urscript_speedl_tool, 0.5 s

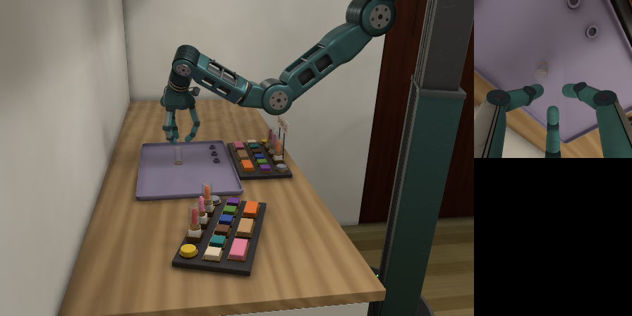R -163 411 1178, 0 100 0, 50 0 -87, 32, tips 0 -24 152, 21 12 152, -21 12 152. Base. Camera 510, 1 37 93, 100 -2 0

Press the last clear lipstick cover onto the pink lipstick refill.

speedl(in_tool([0.010, -0.048, 0.034, 0.00, 0.01, 0.16]), a=5)
rq_move(200)
set_thumb([0.000, 0.000, 0.000])
set_index([0.000, 0.000, 0.000])
set_middle([0.000, 0.000, 0.000])
set_base([0.000, 0.000, 0.000])
